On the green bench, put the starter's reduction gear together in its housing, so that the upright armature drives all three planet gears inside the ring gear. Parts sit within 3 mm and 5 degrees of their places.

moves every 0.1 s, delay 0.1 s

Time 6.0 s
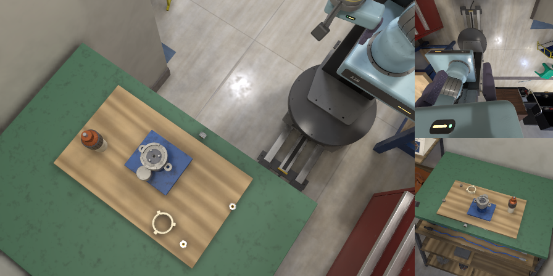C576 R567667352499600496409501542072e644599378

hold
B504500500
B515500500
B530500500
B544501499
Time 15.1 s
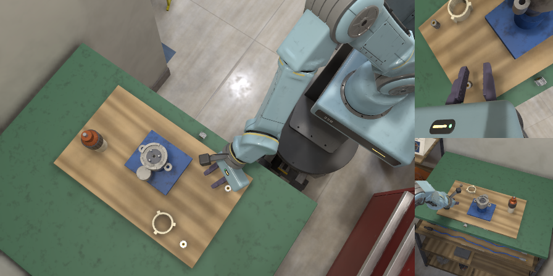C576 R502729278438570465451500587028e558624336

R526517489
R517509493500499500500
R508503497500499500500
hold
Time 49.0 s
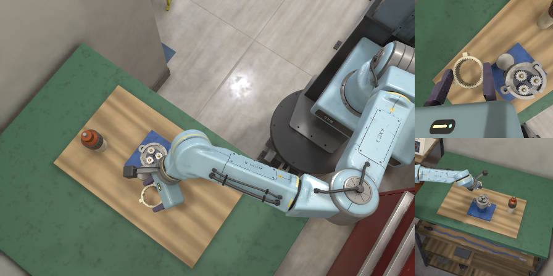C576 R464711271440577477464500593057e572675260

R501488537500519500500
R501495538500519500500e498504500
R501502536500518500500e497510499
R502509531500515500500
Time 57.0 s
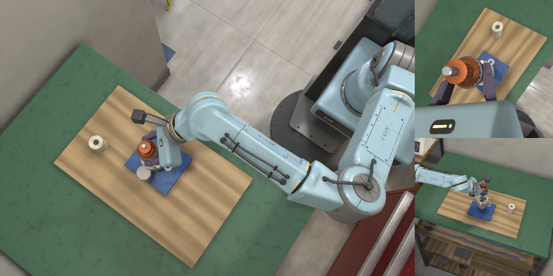C576 R464697294426567490486500599049e573670261

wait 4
R501498501
hold
hold
hold
R501502502e499506499
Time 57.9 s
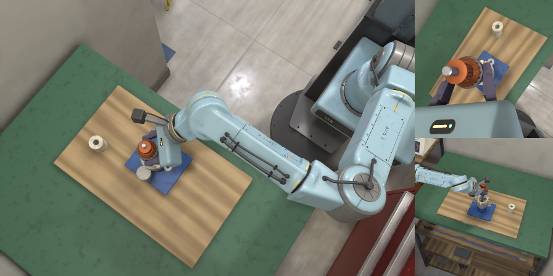C576 R464697294426567489486500599049e573670261

R502507504499501500500e499508498
R501509503e499507498
R501508501e500506498
R501509500e500504499
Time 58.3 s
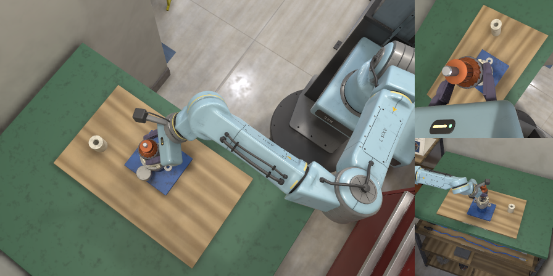C576 R464700295426567490486500599049e573673261

R501508500e500503499
R501507500e500504499
R501508500e500504499
R501504500e500500500
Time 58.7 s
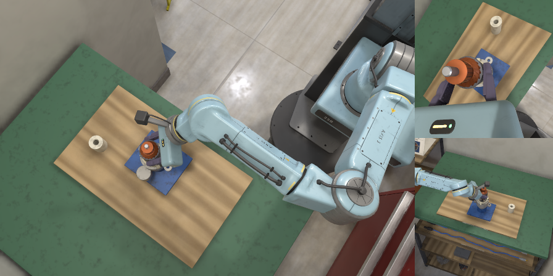C576 R464704295426567490487500599049e573676260

Re501498500
hold
hold
R501500500500500500510
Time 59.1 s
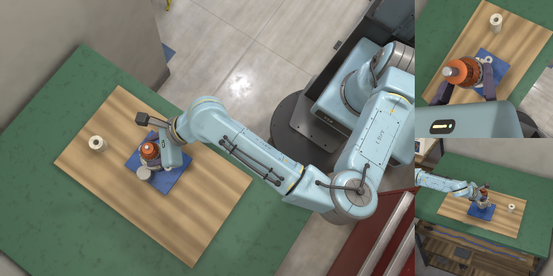C576 R464706295426567490487500599049e572677260

hold
hold
R500501500
R501500501500500500512
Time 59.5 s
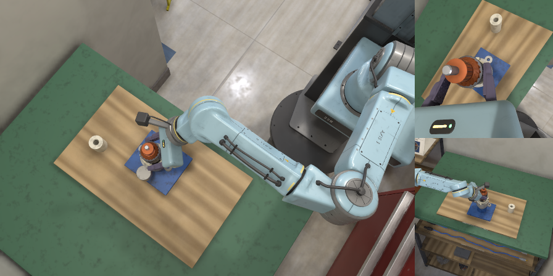C576 R464706295426567490487500599060e573677260

R503498503
R507494505
R515486506
R524478505
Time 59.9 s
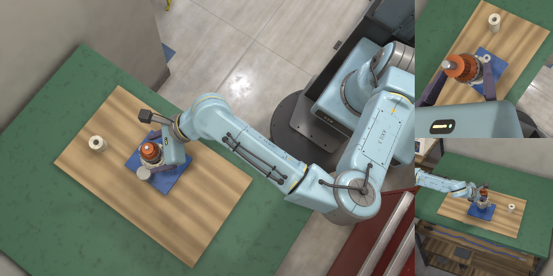C576 R467704296426567490487500599072e573675260

R530473505
R533471505
R532471505
R528474505e521482498
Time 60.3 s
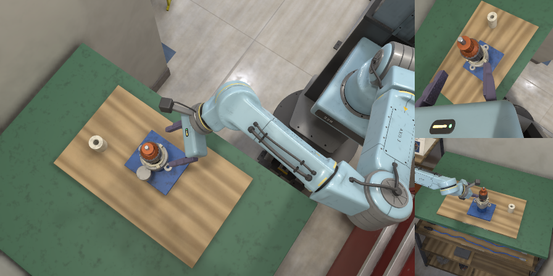C576 R480691299426566490486500599072e583666258

R520481504e514489499
R513489502500500499500
R506495501
hold
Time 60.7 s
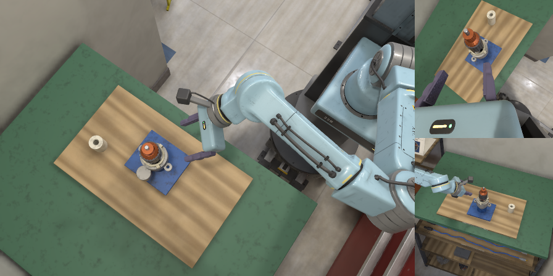C576 R488684300426567489486500599072e590660257

R500500500
hold
hold
hold
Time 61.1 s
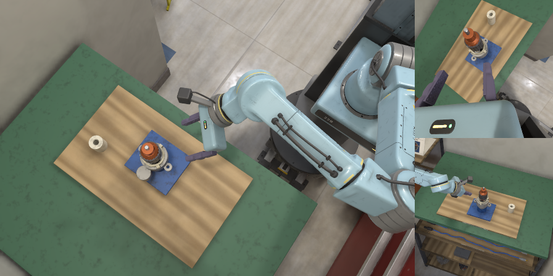C576 R488684300426567490486500599072e591659257

hold
hold
hold
hold
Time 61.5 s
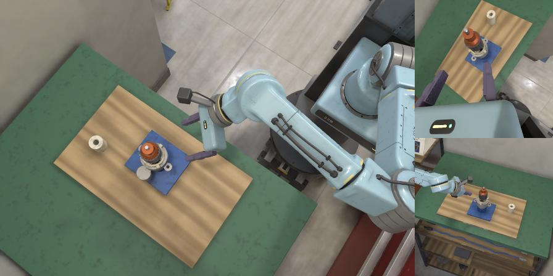C576 R488684300426567490486500599072e591659257

done
